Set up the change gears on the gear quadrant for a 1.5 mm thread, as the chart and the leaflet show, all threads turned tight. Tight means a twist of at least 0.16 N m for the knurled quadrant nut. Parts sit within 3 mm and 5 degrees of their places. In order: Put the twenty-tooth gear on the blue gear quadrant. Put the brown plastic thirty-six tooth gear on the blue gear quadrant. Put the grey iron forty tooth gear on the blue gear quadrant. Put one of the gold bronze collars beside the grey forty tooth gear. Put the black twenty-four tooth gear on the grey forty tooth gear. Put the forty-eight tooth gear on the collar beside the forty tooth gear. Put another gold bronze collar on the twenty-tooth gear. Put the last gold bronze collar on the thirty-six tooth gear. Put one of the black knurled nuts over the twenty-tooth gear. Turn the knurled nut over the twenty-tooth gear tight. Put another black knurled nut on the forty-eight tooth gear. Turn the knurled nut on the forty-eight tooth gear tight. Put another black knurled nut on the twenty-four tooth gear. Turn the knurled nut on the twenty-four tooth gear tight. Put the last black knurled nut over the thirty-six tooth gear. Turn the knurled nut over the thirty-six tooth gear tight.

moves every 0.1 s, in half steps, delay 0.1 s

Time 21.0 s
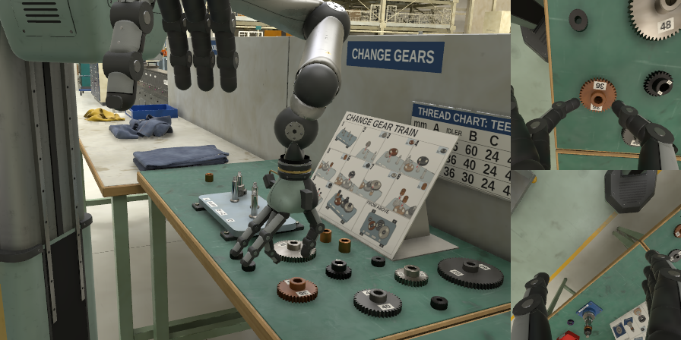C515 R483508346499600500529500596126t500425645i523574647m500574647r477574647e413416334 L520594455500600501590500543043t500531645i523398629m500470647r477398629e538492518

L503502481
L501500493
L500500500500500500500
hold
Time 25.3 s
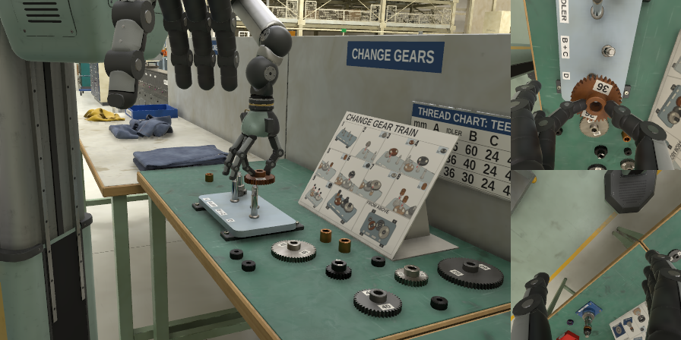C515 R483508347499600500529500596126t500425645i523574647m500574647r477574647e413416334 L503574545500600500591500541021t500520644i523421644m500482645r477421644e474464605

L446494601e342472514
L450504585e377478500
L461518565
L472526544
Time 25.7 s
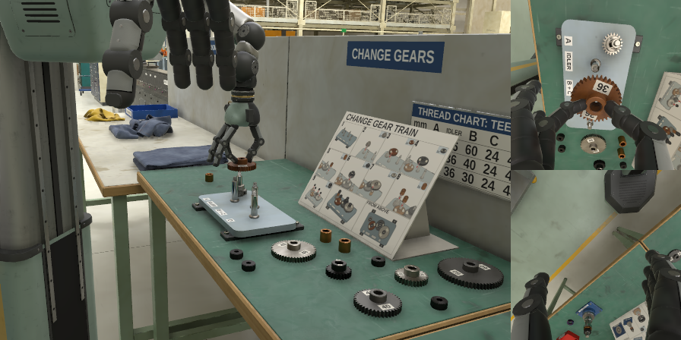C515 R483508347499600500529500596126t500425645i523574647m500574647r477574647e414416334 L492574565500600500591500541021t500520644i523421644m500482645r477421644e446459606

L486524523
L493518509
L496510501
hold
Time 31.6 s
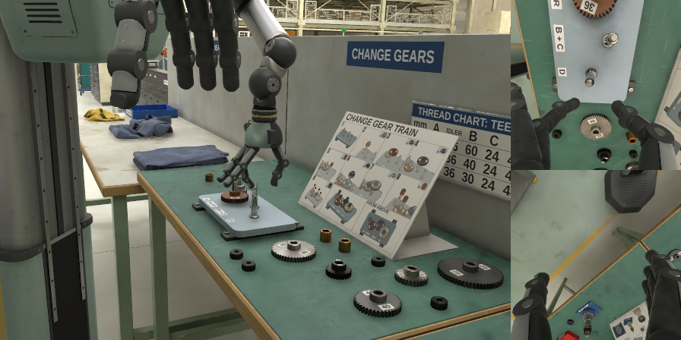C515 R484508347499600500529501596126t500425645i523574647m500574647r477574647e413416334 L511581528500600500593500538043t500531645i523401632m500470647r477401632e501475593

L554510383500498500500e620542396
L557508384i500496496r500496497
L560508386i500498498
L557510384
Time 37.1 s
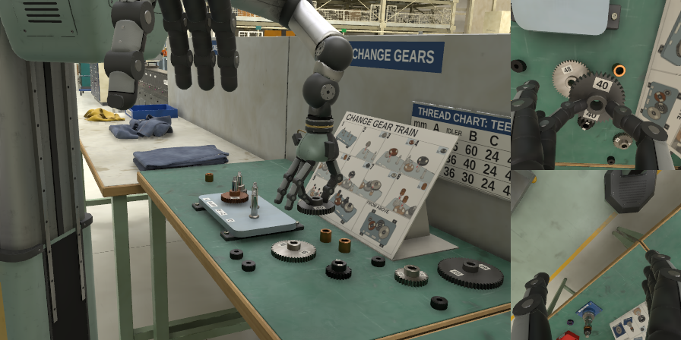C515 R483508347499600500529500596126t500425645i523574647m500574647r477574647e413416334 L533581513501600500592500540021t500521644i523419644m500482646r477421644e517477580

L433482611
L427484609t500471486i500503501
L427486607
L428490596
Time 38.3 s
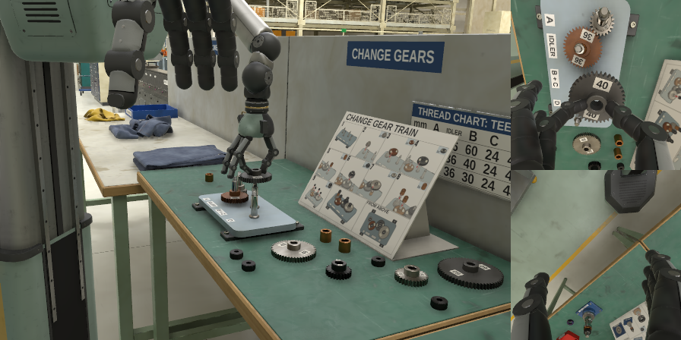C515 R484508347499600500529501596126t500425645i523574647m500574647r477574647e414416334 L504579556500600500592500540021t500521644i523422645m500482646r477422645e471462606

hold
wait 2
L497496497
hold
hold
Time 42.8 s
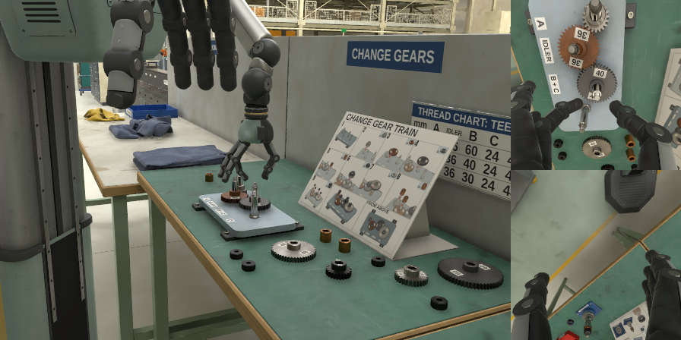C515 R483508347499600500529501596126t500425645i523574647m500574647r477574647e413416334 L503580555500600500599500512039t500530645i523408638m500472647r477411639e473462605

L527480476500606500500i500493494r500489492
L538492461500606500500i500491492r500492494
L552504447500606500500i500492493
L567520432500600500500i500496496
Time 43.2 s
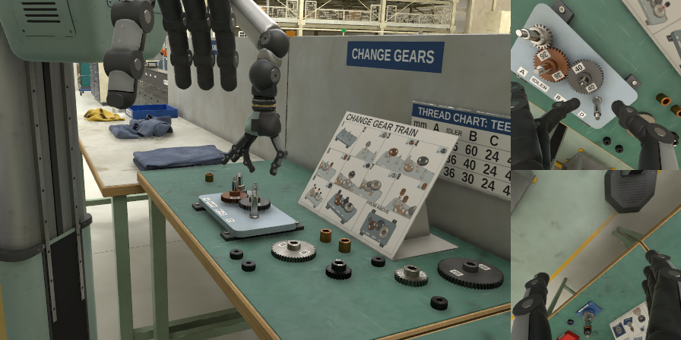C515 R483508347499600500529501596126t500425645i523574647m500574647r477574647e414416334 L510577548500600500578500437043t500531645i523401633m500470647r477398630e484466602

L580532420500594500500i500496496r500498498
L583542417500582500500r500498498e617546431
L581546418499566498500i500496496e604540426
L573544425499552498500e590536423
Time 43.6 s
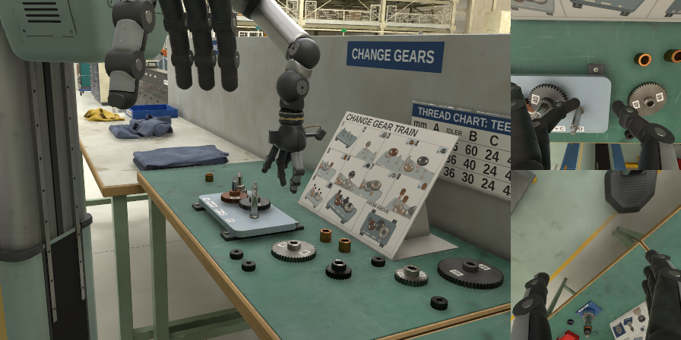C515 R484508347499600500529501596126t500425645i523574647m500574647r477574647e413416334 L528585531499600500522500402043t500531645i523401632m500470647r477399631e509476588

L561538437499538498500
L549530450499526498500
L536524462499518498500
L523516478499512498500
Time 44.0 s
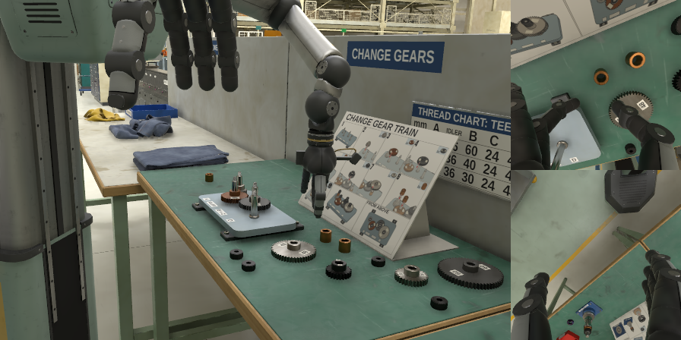C515 R483508347499600500529501596126t500425645i523574647m500574647r477574647e413416334 L541593518499600499495499400043t500531645i523401632m500470647r477399631e520482576

L514510488500506500500
hold
L499500498
L498498501
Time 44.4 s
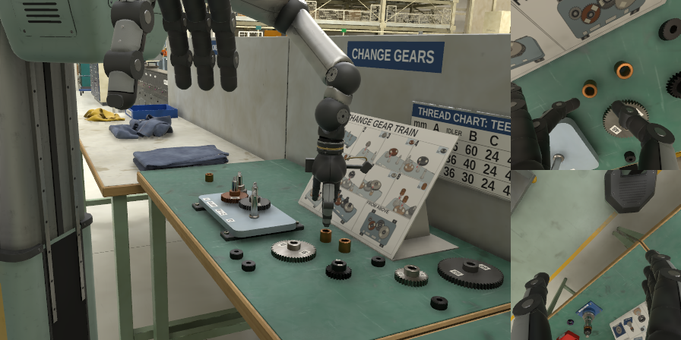C515 R483508347499600500529501596126t500425645i523574647m500574647r477574647e413416334 L544596515499600500491500400043t500531645i523401632m500470647r477399631e522483573

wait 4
L499498503
hold
hold
hold
L500514506
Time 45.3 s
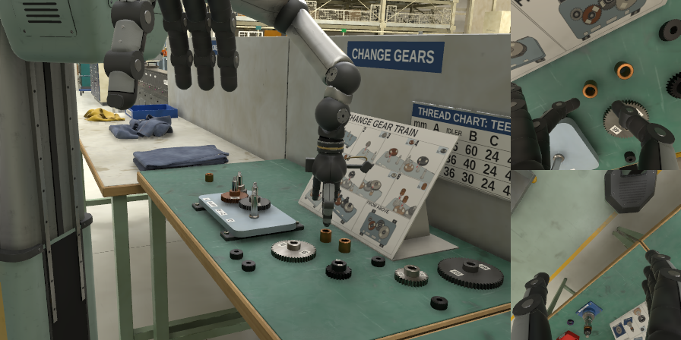C515 R483508347499600500529501596126t500425645i523574647m500574647r477574647e413416334 L544595516500600499491499400043t500531645i523401632m500470647r477399631e522483573

L503530512501500497500
L502536514
L501534513t500499500i500497497m500502500r500498498
L500528506t500495500m500505500
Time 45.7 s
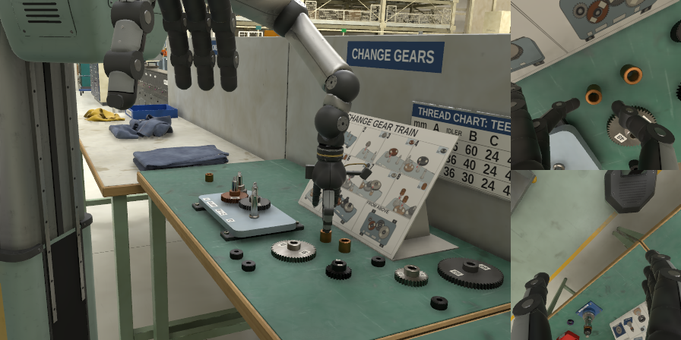C515 R483508347499600500529501596126t500425645i523574647m500574647r477574647e413416334 L545602518500600500491500400043t500531645i523401632m500470647r477399631e522486572

L498522501t500492500m500508500
L498516501t500489500i500496496m500510500
L498510501t500497500m500502500
Lt500491498i500497497m500513496r500499499
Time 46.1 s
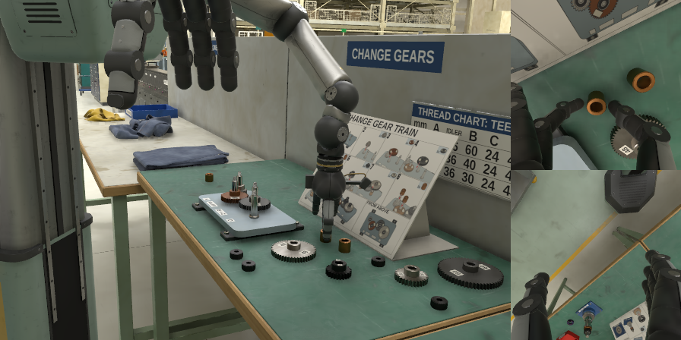C515 R483508347499600500529501596126t500425645i523574647m500574647r477574647e413416334 L545607518500600500491500400027t500523645i523402633m500479647r477400631e522488571

Lt500481493i500499500m500529487r500501501
Lt500470485i500502502m500543474r500504503
Lt500469484i500505504m500542473r500506505
L498496501t500469484i500506505m500542473r500507505
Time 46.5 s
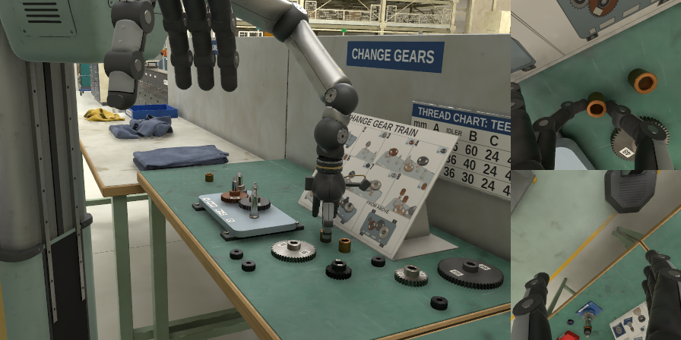C515 R483508347499600500529501596126t500425645i523574647m500574647r477574647e413416334 L545607518500600500491500400019t500520644i523403634m500483645r477403634e522488571

L496480501i500506505r500507505
L493462503
L481446507i500503502r500506504
L465434514500496500500
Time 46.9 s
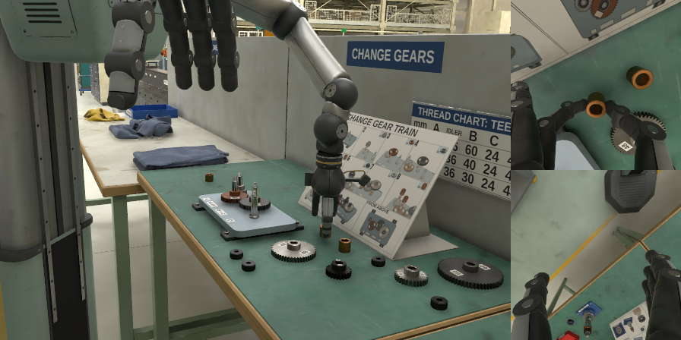C515 R484508347499600500529501596126t500425645i523574647m500574647r477574647e413416334 L543600519501600500491500400019t500520644i523411640m500483645r477411640e520484575

L442430528499486503500
L422432538499474503500
L411438542500450500500
L409448541500426500500
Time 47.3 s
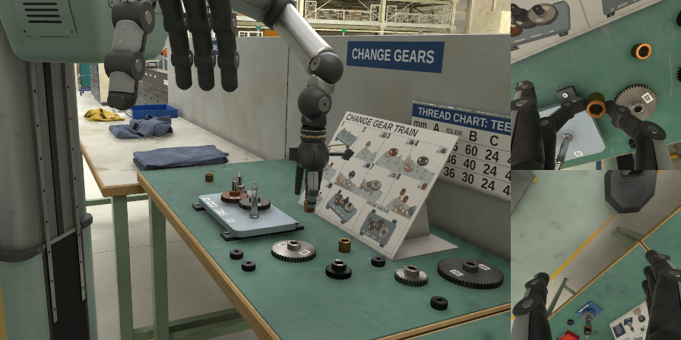C515 R483508347499600500529500596126t500425645i523574647m500574647r477574647e413416334 L531587525500600500507500400019t500520644i523413641m500483645r477414642e509477588

L416462538501410502500
L433474531501402502500
L448480525500398500500
L454486521500400500500
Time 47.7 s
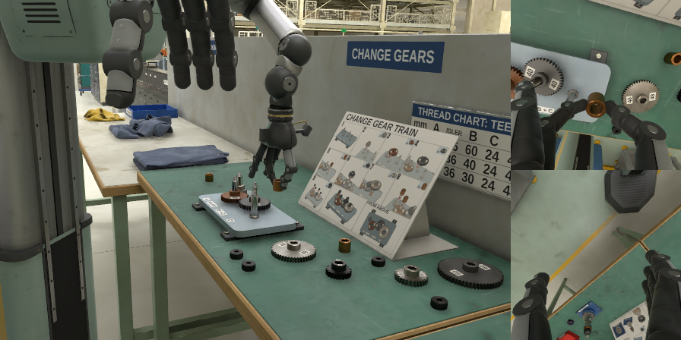C515 R483508347499600500529501596126t500425645i523574647m500574647r477574647e413416334 L514579533500600500569500427019t500520644i523413641m500483645r477414642e497472596

L460490518500400500500
L465494516500404500500
L473498513498412501500
L478500509498424501500
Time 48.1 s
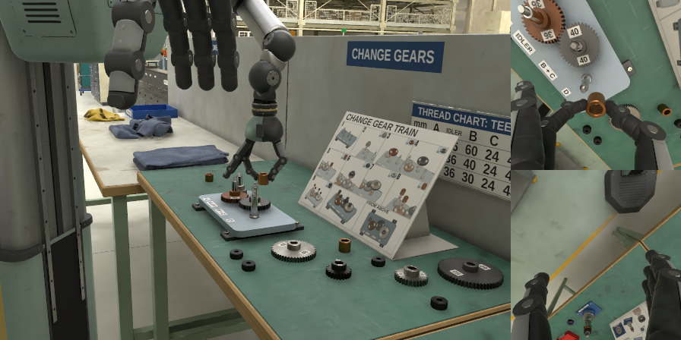C515 R483508347499600500529501596126t500425645i523574647m500574647r477574647e413416334 L506578536500600500600500492019t500520644i523413641m500483645r477414642e490470600

L483502507501438502500
L487504505501452502500
L493506503500468500500
L495508504500482500500
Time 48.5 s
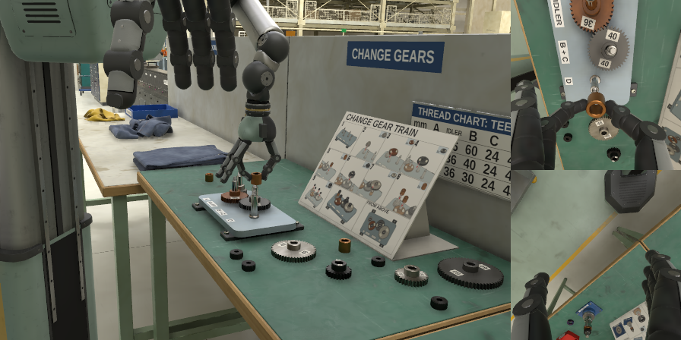C515 R483508347499600500529501596126t500425645i523574647m500574647r477574647e413416334 L503578538500600500594500535019t500520644i523413641m500483645r477414642e489469600

L496504501500492500500
hold
hold
hold
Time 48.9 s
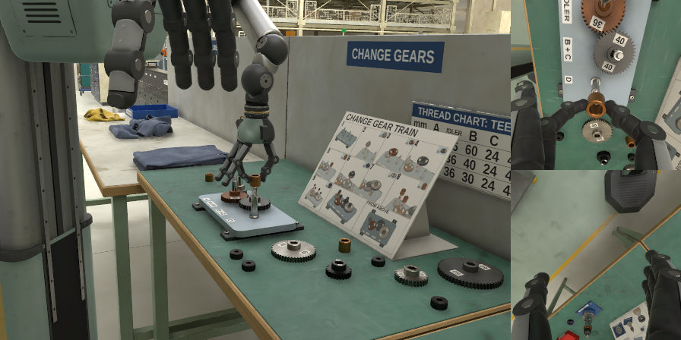C515 R483508347499600500529501596126t500425645i523574647m500574647r477574647e413416334 L503579538500600500591500540019t500520644i523413641m500483645r477414642e489469600

hold
hold
L497500499
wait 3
L496506501
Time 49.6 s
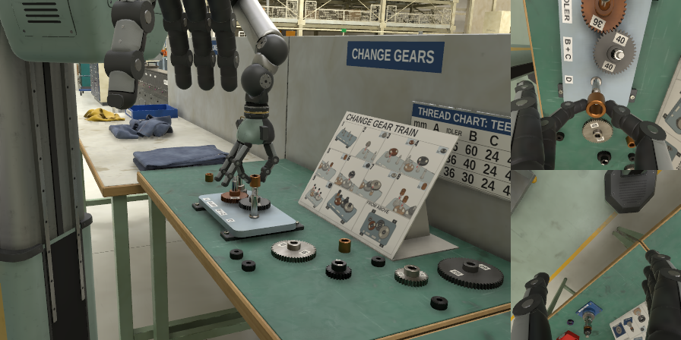C515 R483508347499600500529501596126t500425645i523574647m500574647r477574647e413416334 L503580538500600500592500540019t500520644i523413641m500483645r477414642e489470600

L496514501
L496520501
L496520501
L497516503
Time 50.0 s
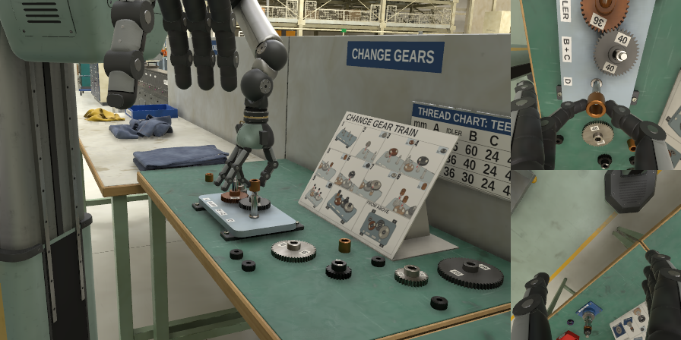C515 R483508347499600500529501596126t500425645i523574647m500574647r477574647e413416334 L503584538500600500592500540019t500520644i523413641m500483645r477414642e490471600

L498510501
L497506499
L497506499
L498506501
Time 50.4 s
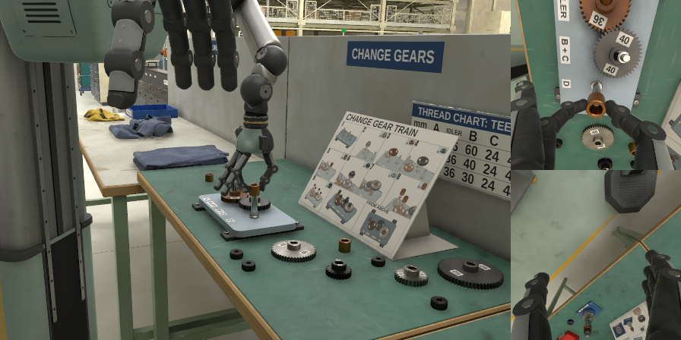C515 R483508347499600500529501596126t500425645i523574647m500574647r477574647e413416334 L503586538500600500592500540019t500520644i523413641m500483645r477414642e491472599

L498506501
hold
hold
hold
L498512501
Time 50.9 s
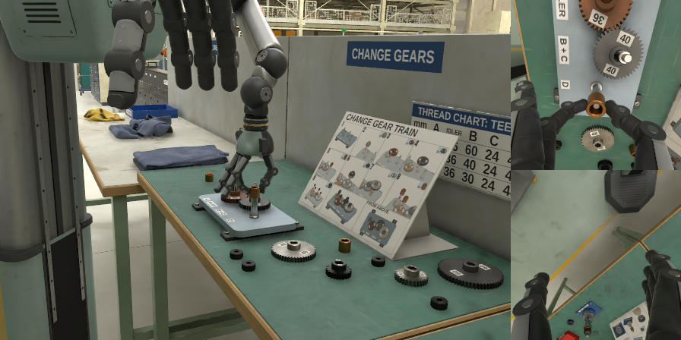C515 R483508347499600500529501596126t500425645i523574647m500574647r477574647e413416334 L503587538500600500592500540019t500520644i523413641m500483645r477414642e491472599

L498524501
L498530501
L498530501
L498530501
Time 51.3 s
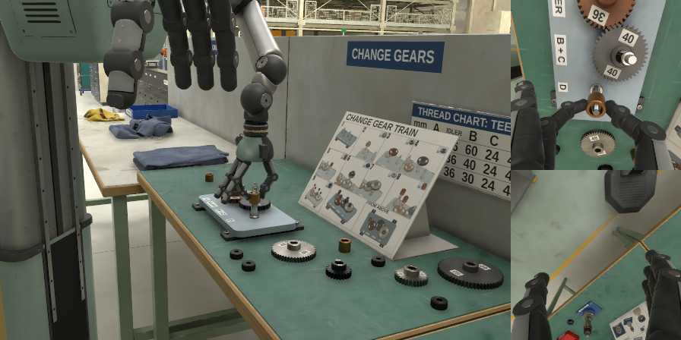C515 R483508347499600500529501596126t500425645i523574647m500574647r477574647e413416334 L503592538500600500591501540019t500520644i523413641m500483645r477414642e493475598

L497528499501500497500
L498520501
L498510501
L498508501
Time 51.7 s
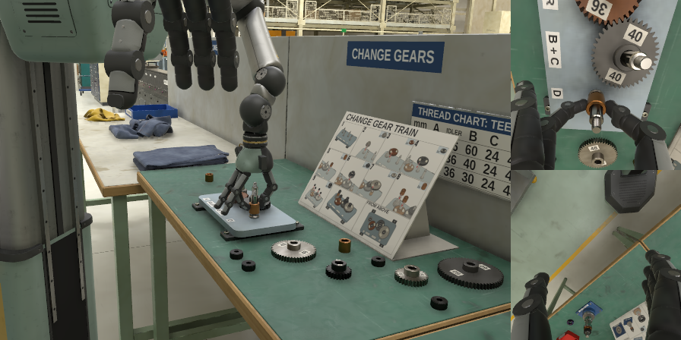C515 R483508347499600500529501596126t500425645i523574647m500574647r477574647e413416334 L503598538500600500591500541019t500520644i523413641m500483645r477414642e495478596

L498506501
hold
hold
Lt500484494i500499500m500524490
L498498501t500501500m500501500
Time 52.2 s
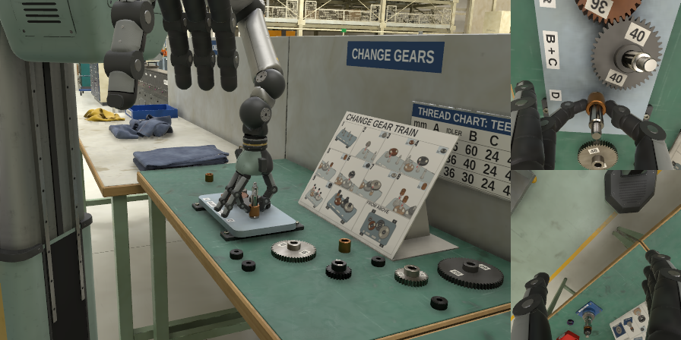C515 R483508347499600500529501596126t500425645i523574647m500574647r477574647e413416334 L503599538500600500591500540019t500520644i523412641m500483645r477414642e495478596

L498496501m500500501
L498494501m500500499
L498480501t500500499m500500499
L497462499m500500499
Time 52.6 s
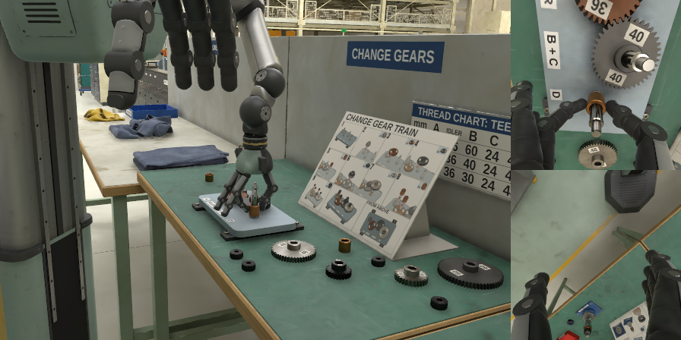C515 R483508347499600500529501596126t500425645i523574647m500574647r477574647e413416334 L503597538501600500591499540024t500522644i523412641m500480646r477414642e494477597

L497444499t500505500i500499500m500496500r500499499
L502432495t500509501i500493495m500491501r500491494
L519438471i500490493m500491501r500488491
L537456442t500506501i500491493r500487491
